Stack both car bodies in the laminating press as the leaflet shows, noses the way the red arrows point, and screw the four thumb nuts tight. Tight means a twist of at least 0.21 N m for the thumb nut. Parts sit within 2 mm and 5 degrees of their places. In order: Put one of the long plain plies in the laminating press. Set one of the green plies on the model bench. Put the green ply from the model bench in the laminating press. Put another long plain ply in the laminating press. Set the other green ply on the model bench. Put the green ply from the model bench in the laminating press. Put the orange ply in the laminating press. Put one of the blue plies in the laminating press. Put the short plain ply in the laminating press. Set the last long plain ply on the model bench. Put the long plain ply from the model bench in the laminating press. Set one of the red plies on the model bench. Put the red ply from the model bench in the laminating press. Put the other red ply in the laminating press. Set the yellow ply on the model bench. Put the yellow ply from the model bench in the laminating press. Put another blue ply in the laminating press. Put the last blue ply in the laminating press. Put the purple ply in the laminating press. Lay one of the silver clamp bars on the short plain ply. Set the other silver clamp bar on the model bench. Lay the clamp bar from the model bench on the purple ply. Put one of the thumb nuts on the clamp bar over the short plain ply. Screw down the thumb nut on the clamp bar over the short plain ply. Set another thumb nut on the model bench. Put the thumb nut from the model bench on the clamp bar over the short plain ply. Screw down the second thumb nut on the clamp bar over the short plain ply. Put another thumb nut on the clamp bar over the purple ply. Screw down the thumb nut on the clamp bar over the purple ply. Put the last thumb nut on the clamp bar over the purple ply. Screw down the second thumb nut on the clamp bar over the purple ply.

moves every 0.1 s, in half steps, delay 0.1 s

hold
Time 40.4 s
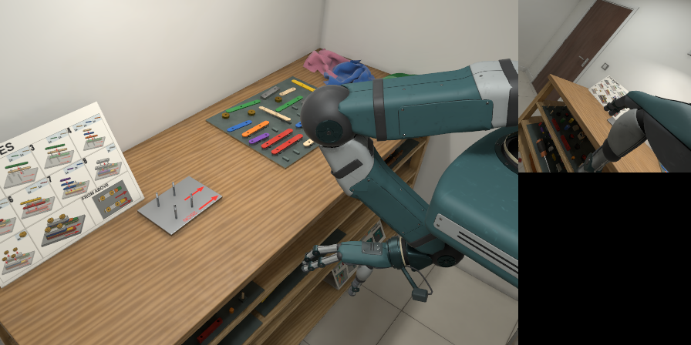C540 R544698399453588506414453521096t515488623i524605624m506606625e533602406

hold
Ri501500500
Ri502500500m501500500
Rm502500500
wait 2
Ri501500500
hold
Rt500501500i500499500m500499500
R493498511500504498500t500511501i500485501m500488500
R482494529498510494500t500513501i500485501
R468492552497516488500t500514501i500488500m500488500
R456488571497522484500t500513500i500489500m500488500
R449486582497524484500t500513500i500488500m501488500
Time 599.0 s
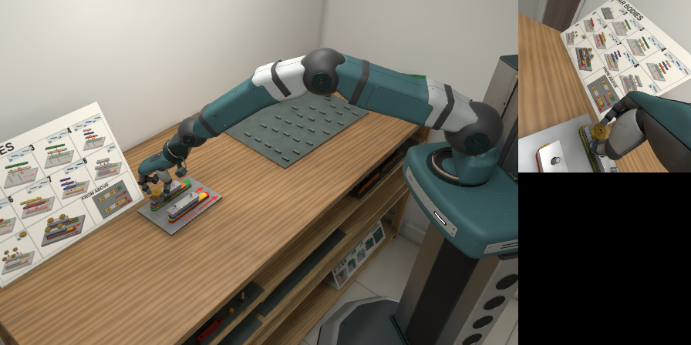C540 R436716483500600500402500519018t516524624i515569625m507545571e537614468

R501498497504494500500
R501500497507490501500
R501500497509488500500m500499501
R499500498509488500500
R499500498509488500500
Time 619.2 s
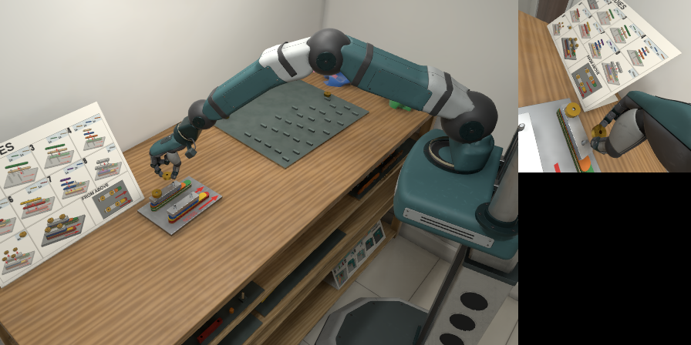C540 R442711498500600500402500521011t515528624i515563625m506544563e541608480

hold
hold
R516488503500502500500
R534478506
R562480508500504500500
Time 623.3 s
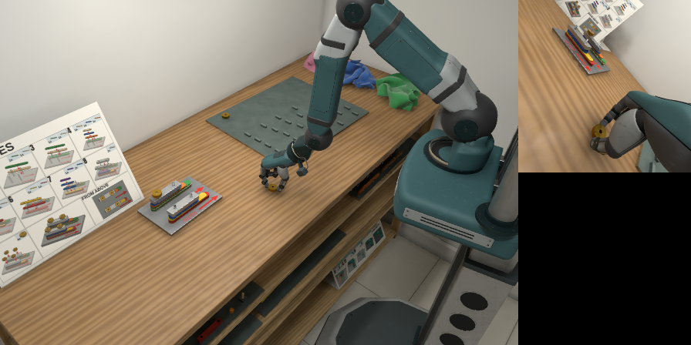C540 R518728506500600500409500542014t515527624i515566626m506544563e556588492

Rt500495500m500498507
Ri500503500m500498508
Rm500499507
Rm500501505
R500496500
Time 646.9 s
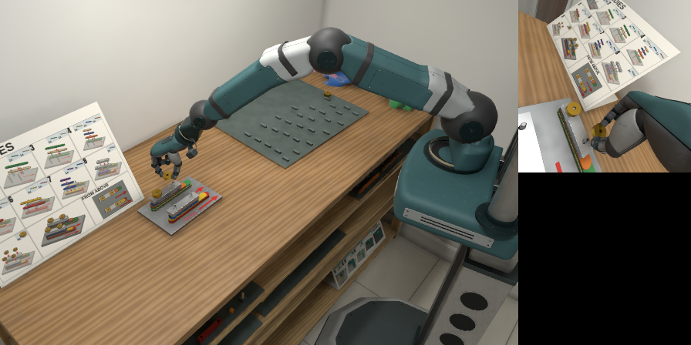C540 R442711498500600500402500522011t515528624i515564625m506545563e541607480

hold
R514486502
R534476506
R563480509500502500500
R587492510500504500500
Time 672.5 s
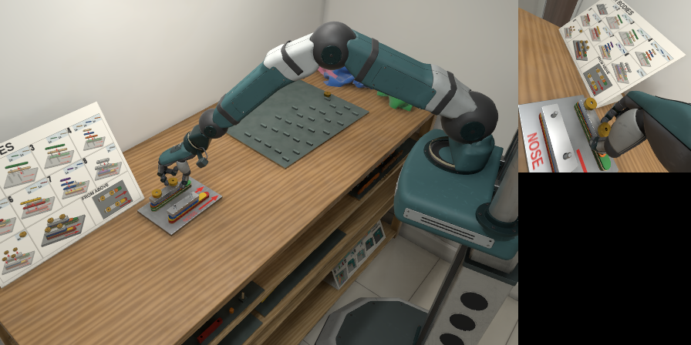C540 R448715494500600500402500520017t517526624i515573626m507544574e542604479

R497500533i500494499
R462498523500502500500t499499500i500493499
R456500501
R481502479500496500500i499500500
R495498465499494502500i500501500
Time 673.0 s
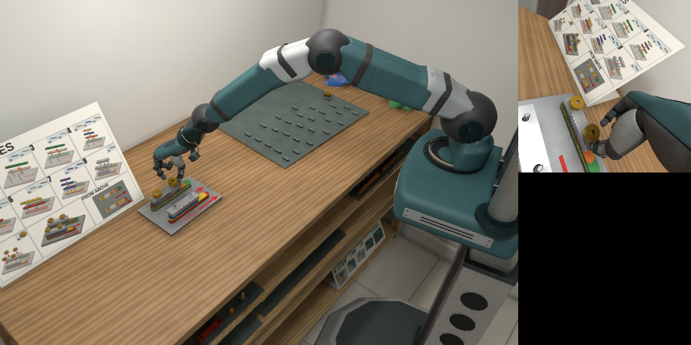C540 R443715498501600500402501522018t512522624i515567625m507544574e541609481

R488500460499494502500t506504500i500502500
R505500467t507506500
R537500479500498500500t508510499
R543498501500500500500t504508499
R520498524500504500500t500501500
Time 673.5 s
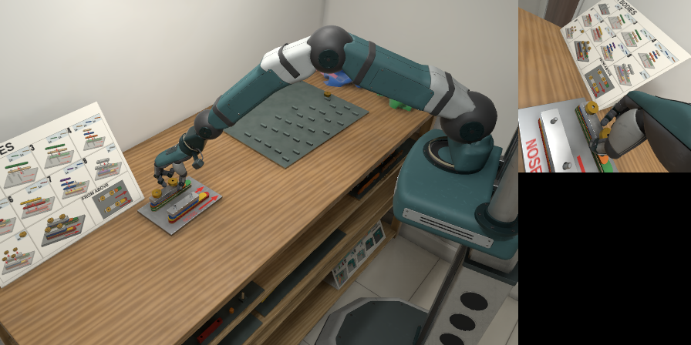C540 R448715491500600500402500518016t517526624i515571625m507544574e542604477

R507502535500506500500t498499500i500498500
R513502540500506500500i500495500
R497500533500504500500i500494499
R462498523t499499500i500492499
R456500501i500497499
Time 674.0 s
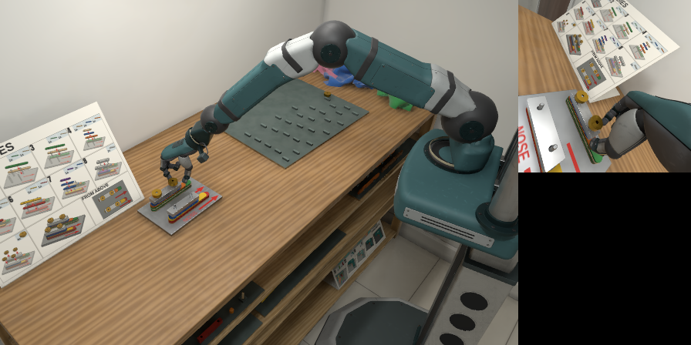C540 R448715498500600500402500522016t516525624i515569625m507544574e543605480

R481502479500496500500i500501500
R493498465500494500500
R488498460500494500500t506504500
R505500467t508506500
R538500477t508510499
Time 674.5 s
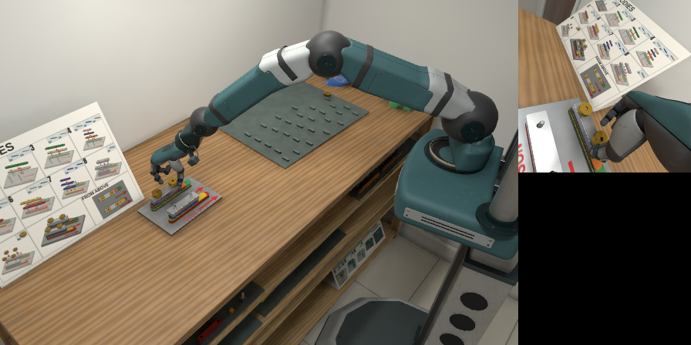C540 R443715492501600500402501518024t512517625i515569625m507544574e540609478

R543498501t504508499
R520498524500504500500t499501500
R506502537500506500500
R513502540500506500500i499495500
R497500533500506500500i499494499
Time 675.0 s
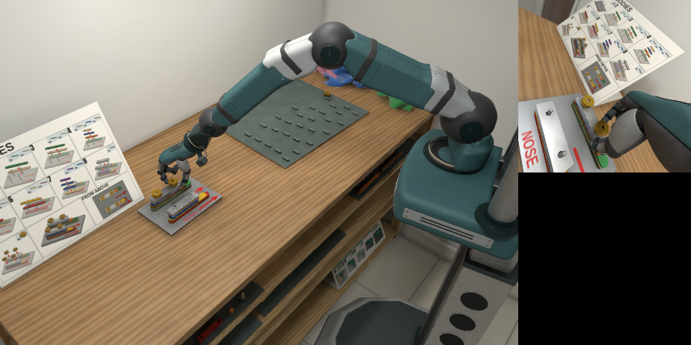C540 R449715495500600500402500520018t516526624i515573626m507544574e542604479

R462500523t499499500i500492499
R456502501501498498500i500497500
R481502477501496498500i500501500
R494496463499494502500
R488498460499494502500t506503500
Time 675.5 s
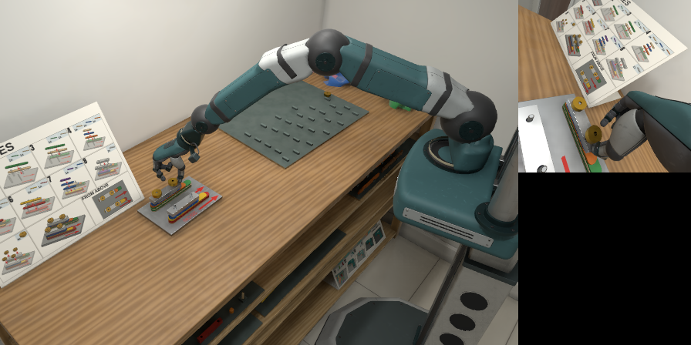C540 R444716496501600500402501520020t510521624i515568625m507544574e541609480

R504498469t507506500
R537498479t507510499
R543498501
R520498524500504500500t500501500
R506502537501506498500t498499500
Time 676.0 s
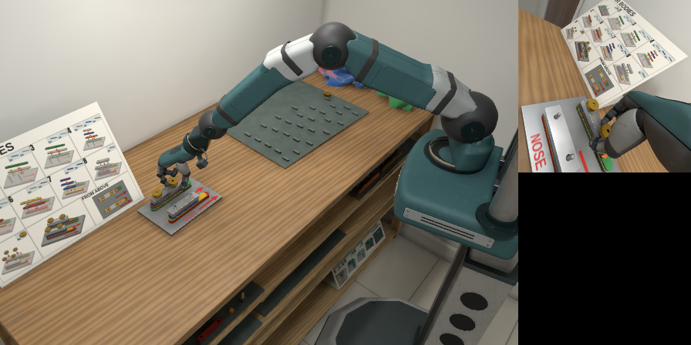C540 R448715492500600500402500519017t517527624i515573626m507544574e542604478

R513502540501506498500t498498500i500495499
R497500533500506500500i500494499
R462500523i500493499
R456502501500498500500i500497500
R481502477500496500500i500500501
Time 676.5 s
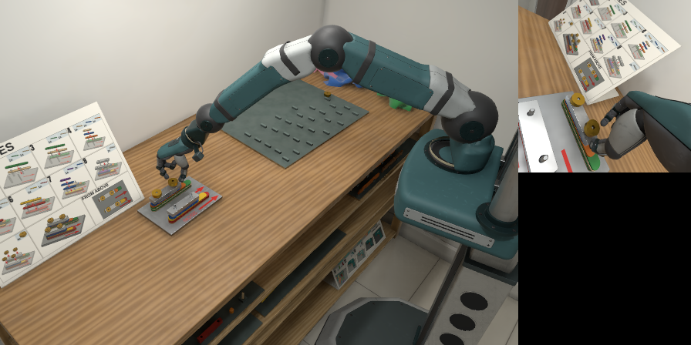C540 R444716499501600500402501522017t514523624i515567625m507544574e541609481

R496498464500494500500
R488498460500494500500t506504500i500501500
R502500468t507506500
R537498479499498502500t507510500
R543498501499502502500
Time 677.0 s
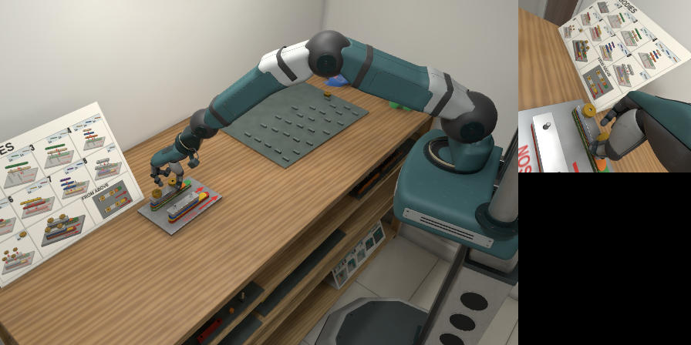C540 R444716491501600500402501518018t516523625i515569625m507544574e540609478

R520498524500504500500t500501500
R506502537501506498500t498498500
R513502540501506498500i500495499
R508500532
R488500519500502500500i500493499
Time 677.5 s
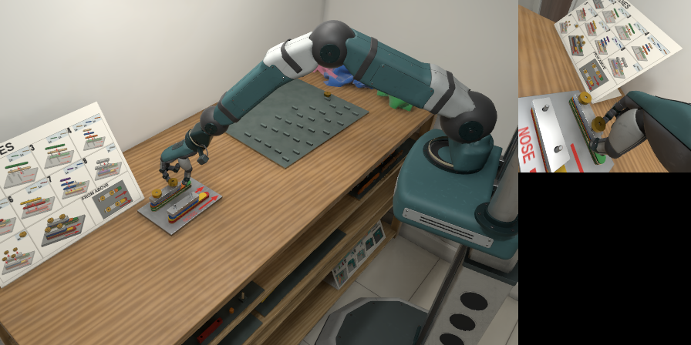C540 R450715497500600500402500521018t516525625i515573626m507544574e543604480

R479500509
R488502504i500499500
Ri500501501
hold
Ri500501500
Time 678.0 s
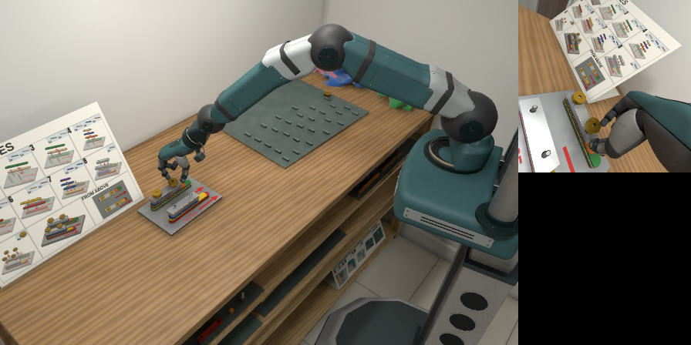C540 R447715499500600500402500522016t516525625i515568626m507544574e542606481

hold
R500498500
R498498499
hold
hold
hold
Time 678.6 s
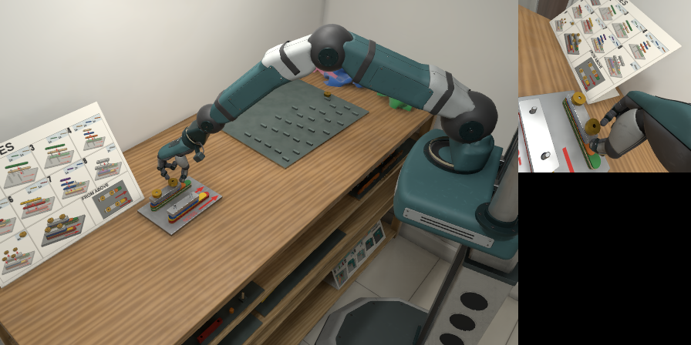C540 R447715499500600500402500522016t516525625i515569625m507544574e542607481

R486500503
R473500502
R481502488500498500500
R497500471500496500500
R495498461500494500500t503503500
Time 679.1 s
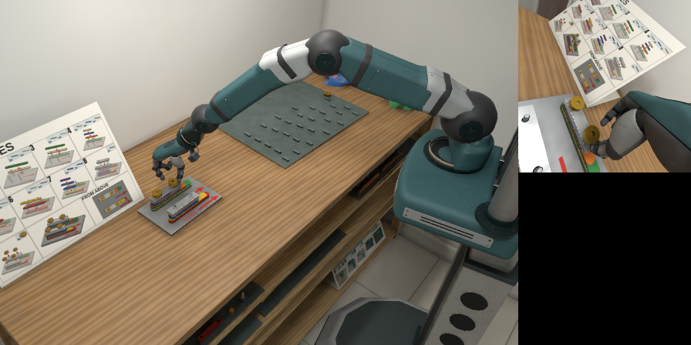C540 R443716498501600500402501521019t511522624i515569625m507544574e541609481

R488500460500494500500t507504500
R512500470t508508499
R543500485t506511499
R539498510499502502500t502505499
R514498528500506500500t499500500
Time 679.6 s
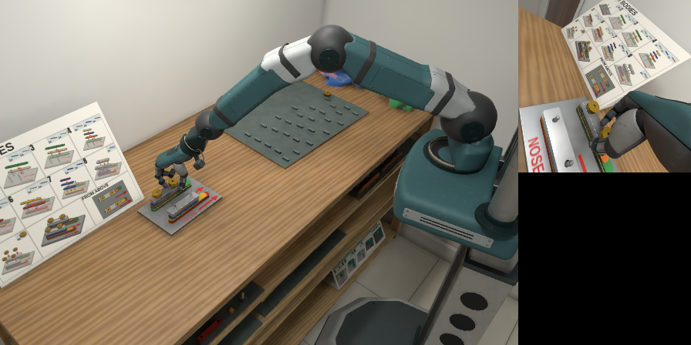C540 R448715491500600500402500518016t517527624i516571626m507544574e542604477

R508502538498506499500t498498500
R512502540500506500500i499495499
R487500531500504500500i499494499
R455500518i500493499
R462502493501498498500i500498500
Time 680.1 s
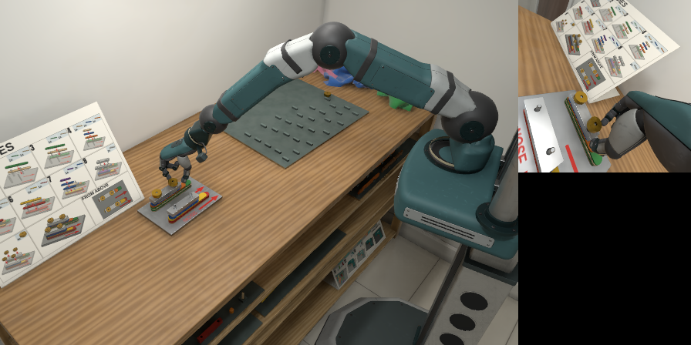C540 R447715498500600500402500522016t516525624i515568625m507544574e542605481

R487500473500496500500i500501500
R494498463499494502500
R489498463500494500500t506506500
R512500470500496500500t507508500
R544500484t505511499
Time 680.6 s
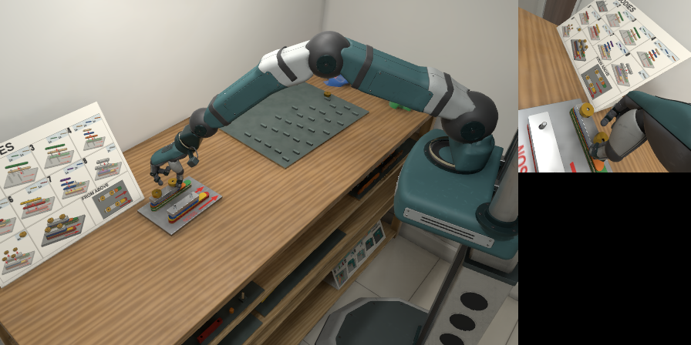C540 R443716492501600500402501518022t514519625i515569625m507544574e540609478

R538498507499502502500t502505499
R514498528500504500500t499500500
R507502540501506498500
R512502540500506500500t499498500i500495499
R488500529t499498500
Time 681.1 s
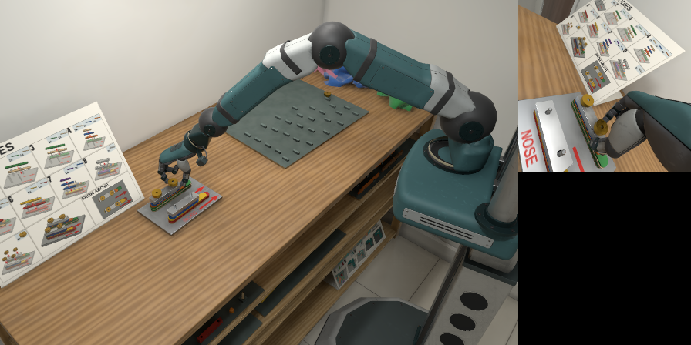C540 R449716496500600500402500520017t516526624i515573626m507544574e542604479

R456498516t499499500i500493500
R461502494499498497500i500498500
R487500473500496500500i500501500
R494498463499494502500t503504500
R489498463499494502500t506505500
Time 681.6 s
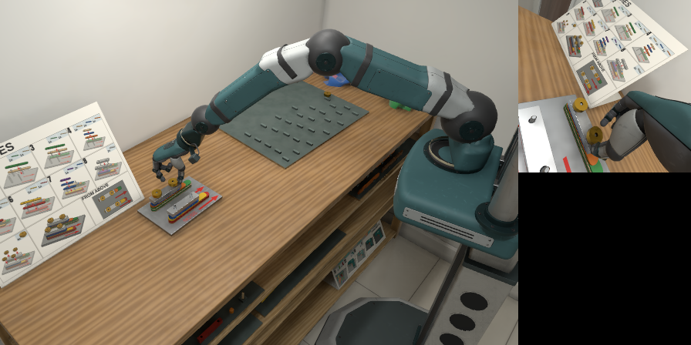C540 R444715495501600500402501519022t510519625i515568625m507544574e541609479

R512500470t508508499
R542500483t506511499
R538498507500502500500t502505499
R514498530500504500500t499500500
R507502540501506498500t498498500
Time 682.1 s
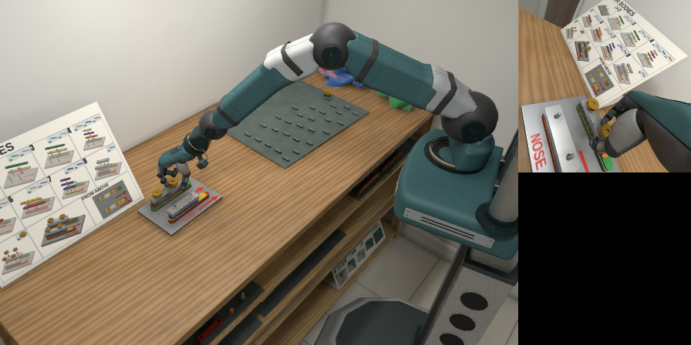C540 R448715493500600500402500519016t517527624i516573626m507544574e542604478

R512502538499506497500i499495500
R488500529
R456500516500502500500i500493499
R461502494500498500500i500498499
R487500473500496500500i500501500
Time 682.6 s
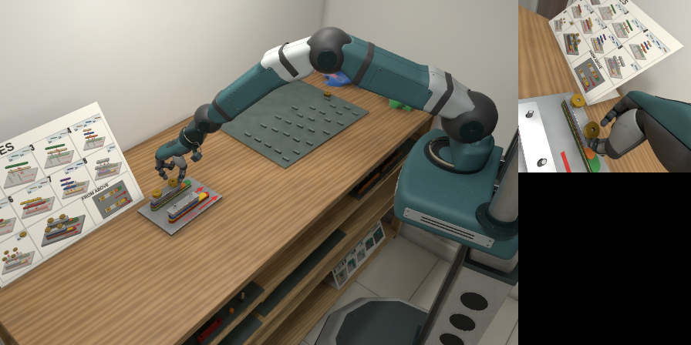C540 R444716499501600500402501522018t514523624i515567625m507544574e541608481

R494496463499494502500
R489498463499494502500t505505500
R512500470t507508500
R542500483t506511499
R538498507500502500500t502505499
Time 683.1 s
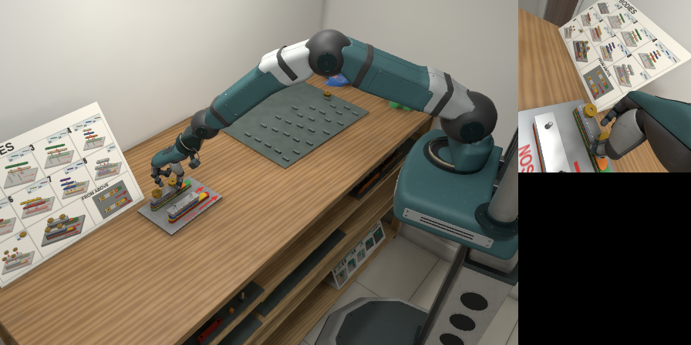C540 R447716490500600500402500518016t516526624i515569625m507544574e542605477

R514498528500504500500t499500500
R508502538501506498500t498498500
R512502540500506500500i500495499
R487500531500504500500i500494499
R456500516i501493499
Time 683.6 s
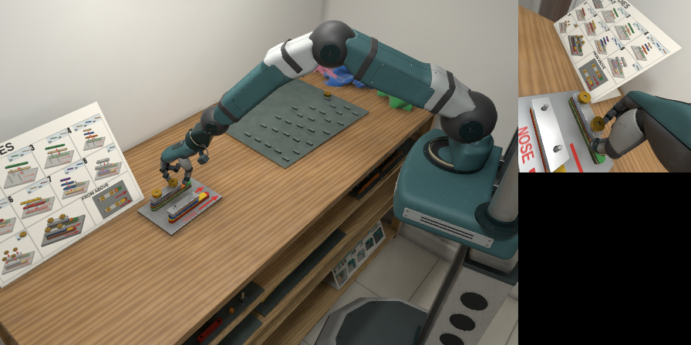C540 R449715497500600500402500522017t515525624i515571626m507544574e543604480

R462502493501498498500i500498500
R487500473500496500500i500501500
R493498465499494502500
R489498463499494502500t506505500
R512500470t508508500
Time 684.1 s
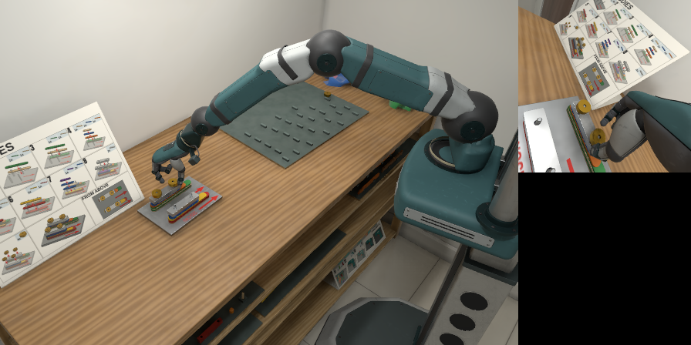C540 R443716494501600500402501519024t510518625i515568625m507544574e541609479

R542498483t507511499
R538498507500502500500t502505499
R514498528500504500500t499500500
R508502538501506498500t498498500
R514502539499506497500i499496500
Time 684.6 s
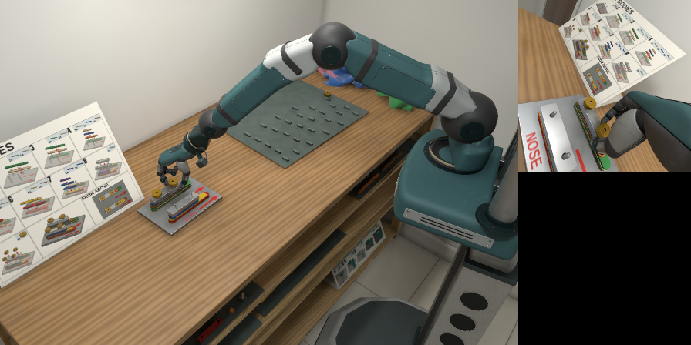C540 R448715493500600500402500519017t517526624i516573626m507544574e542604478

R504500528t499499500i500494499
R482500516500502500500i500493499
R478500506i500497499
Ri500501500
hold
